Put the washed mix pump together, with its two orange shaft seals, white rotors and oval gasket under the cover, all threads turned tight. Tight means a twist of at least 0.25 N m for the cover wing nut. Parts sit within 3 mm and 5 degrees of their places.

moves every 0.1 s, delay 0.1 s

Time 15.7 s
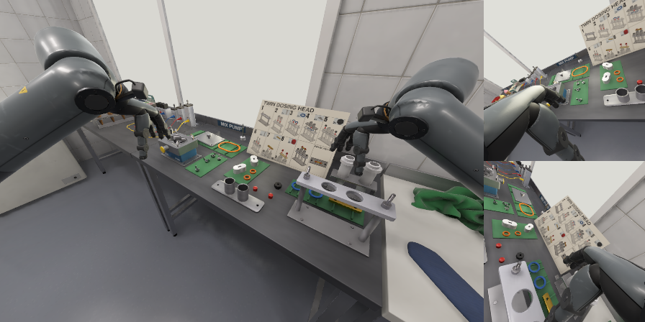C534 R573561345500600501503499600096t517487622i529606624m506607625r482607621e623564264 L441552348500600501497501400096t517513622i529394623m506393625r482393621e382554272

hold
R500498500 L500498500
R500494500e500494500 L500494500e500494500
R500489500e500488499 L500489500e500489499
R500483500e500483499 L500483499e500482499
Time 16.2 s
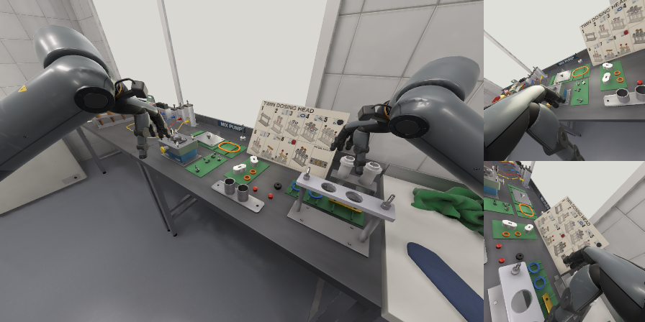C534 R573561345500600500503500600096t517487622i529606624m506607625r482607621e623564264 L441551348500600501497501400096t517513622i529394623m506393625r482393621e382553272

R500479499e500479500 L500478499e500479500
R500474499e499477502 L500474500e501477502
R500474500e499477502 L500474500e501477502
R500475501e500476501 L500475500e501477502
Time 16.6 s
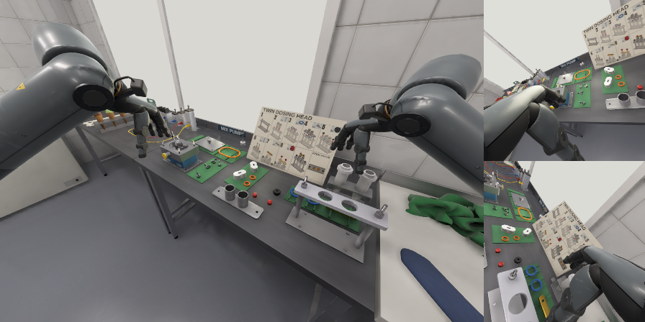C534 R573560345500600500503500600096t517487622i529606624m506607625r482607621e622564264 L441550348500600501497501400096t517513622i529394623m506393625r482393621e383553273

R500477500e500478500 L500478500e500478500
R500478499e500479500 L500479500e500478500
R500479500e500479500 L500479500e500478500
R500479500e500478500 L500478500e500478500
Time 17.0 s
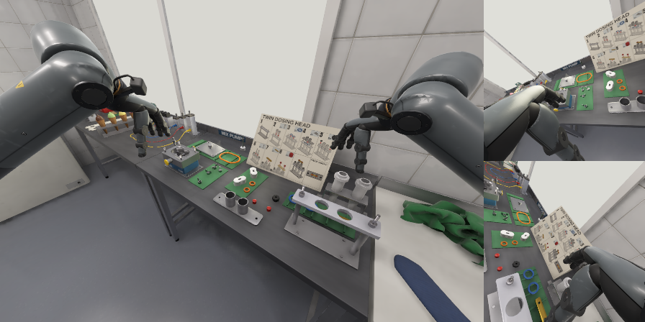C534 R573559345500600500503500600096t517487622i529606624m506607625r482607621e622565265 L441550348500600501497501400096t517513622i529394623m506393625r482393621e383554273

R500480500e500479499 L500480500e500479499
R500478500e500478500 L500478500e500478500
R500477500e500478500 L500478499e500478500
R500477500e500477500 L500477499e500478500
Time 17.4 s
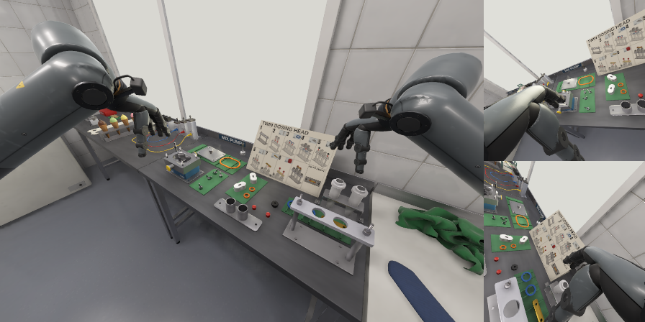C534 R573559345500600500503499600096t517487622i529606624m506607625r482607621e622565264 L441550348500600501497501400096t517513622i529394623m506393625r482393621e383554273

R500478499e500478499 L500478500e500478500
R500478499e500477500 L500477500e500477500
R500479500e500479500 L500480500e499478499
R500479500e500478500 L500479500e499479499
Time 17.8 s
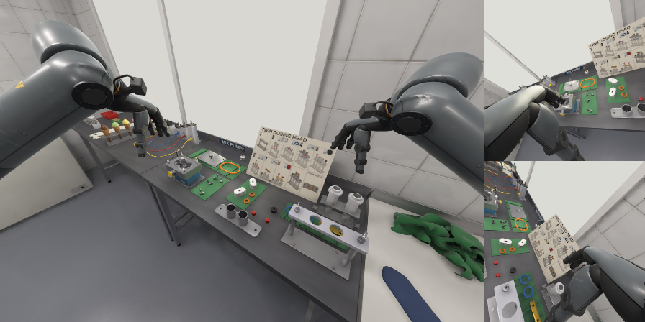C534 R573559345501600500503500600096t517487622i529606624m506607625r482607621e623564264 L441550348500600501497501400096t517513622i529394623m506393625r482393621e383554273

R500481500e500479499 L500481500e500479499
R500485500e501481498 L500484500e498481498
R500490500e501487498 L500490500e499487498
hold
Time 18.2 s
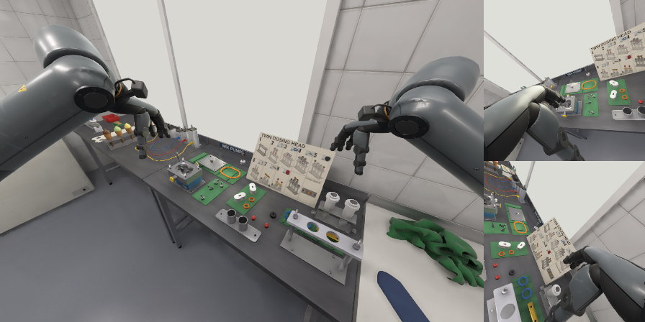C534 R573561345501600501503499600096t517487622i529606623m506607625r482607621e623564264 L441551348500600501497501400096t517513622i529394623m506393625r482393621e382553272

R500499500
L500499500
hold
hold
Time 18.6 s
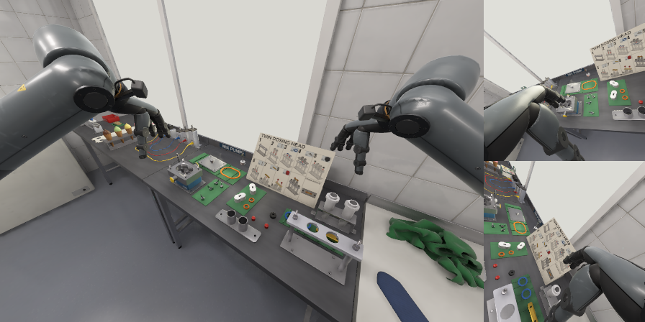C534 R573560345500600500503500600096t517487622i529606623m506607625r482607621e623563264 L441551348500600501497501400096t517513622i529394623m506393625r482393621e382553272

hold
B502500506
B506500517
B511500532
R498501503 L497501502 B516501544
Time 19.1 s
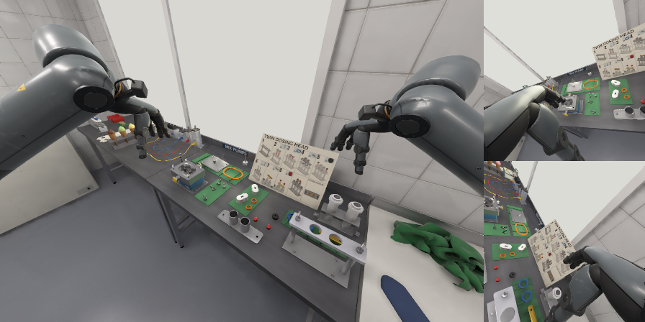C533 R573560345500600501503499600096t517487622i529606623m506607625r482607621e623563262 L441550348500600501497501400096t517513622i529394623m506393625r482393621e382553274

R497500503 B520501554
R497500502 B523501561
B525502568
R499500500 B527502574
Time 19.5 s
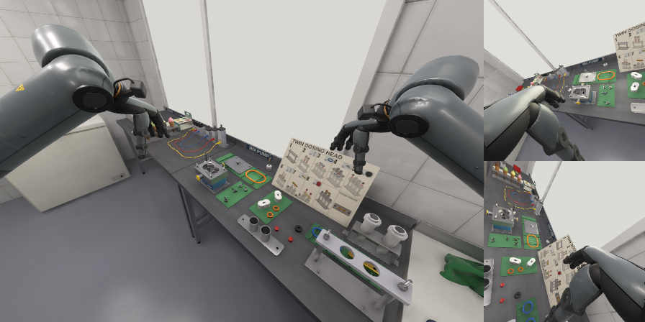C534 R573560345500600500503500600096t517487622i529606623m506607625r482607621e623563264 L441551348500600501497501400096t517513622i529394623m506393625r482393621e382553272

L499499499 B529502577
B529502577
B528502576
B528502574
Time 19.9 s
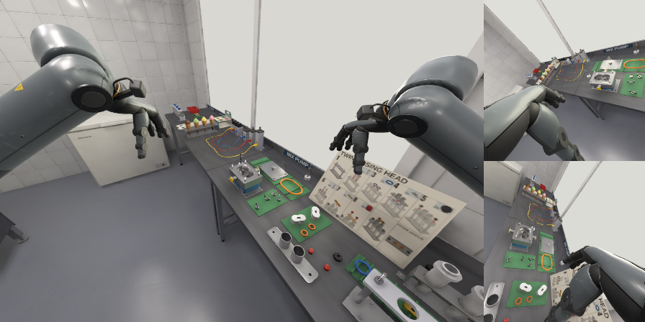C534 R573561345500600500503500600096t517487622i529606623m506607625r482607621e624563259 L441551348500600501497501400096t517513622i529394623m506393625r482393621e384553273

B526502568
B522502560
B519501552
B516501541
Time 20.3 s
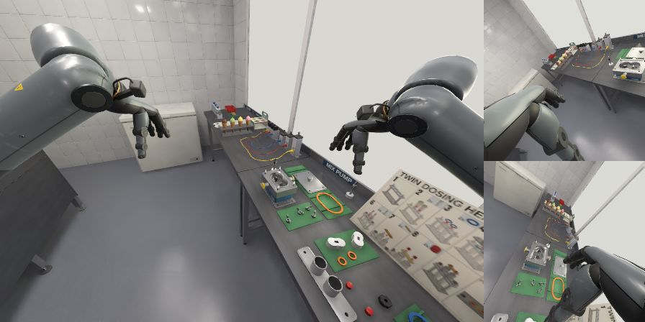C534 R573561345501600500503500600096t517487622i529606623m506607625r482607621e624563260 L441551348501600501497501400096t517513622i529394623m506393625r482393621e383553273

L502499498 B512501531
R502499498 B507501519
R502499498
R502499497 L502499498 B502500495
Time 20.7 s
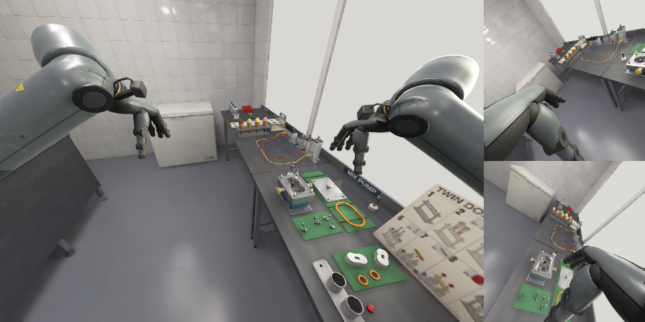C534 R573560345501600500503500600096t517487622i529606623m506607625r482607621e623563263 L441551348501600501497501400096t517513622i529394623m506393625r482393621e383553271

B503500485
B505500474
R502501502 L501501503 B507500464
B509500456
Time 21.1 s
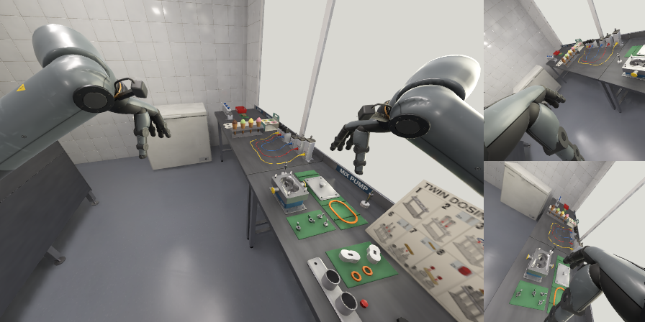C534 R573560345501600501503499600096t517487622i529606623m506607625r482607621e623563264 L441551348501600501497501400096t517513622i529394623m506393625r482393621e383553273

L502500501 B511500448
R502500499 B512500440
B514500433
L501499500 B515499427
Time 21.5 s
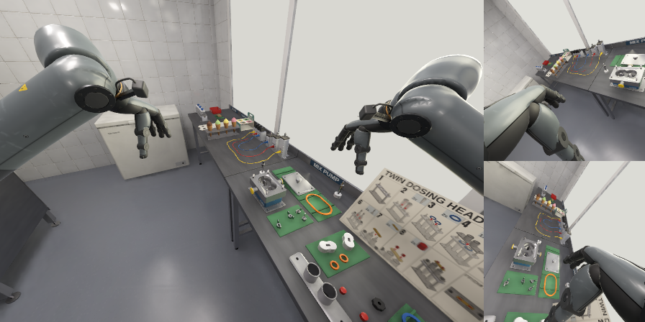C534 R574560345501600501503499600096t517487622i529606623m506607625r482607621e623563263 L441551349500600501497501400096t517513622i529394623m506393625r482393621e383553273

B516499421
R501501500 L502500501 B517499418
B517499417
B517499416
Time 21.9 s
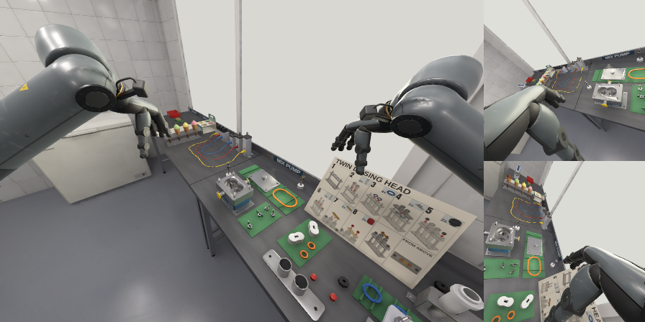C534 R574560345500600500503500600096t517487622i529606623m506607625r482607621e623563263 L442551349500600501497501400096t517513622i529394623m506393625r482393621e383553273

B518499414
B518499416
B517499418
B516499422
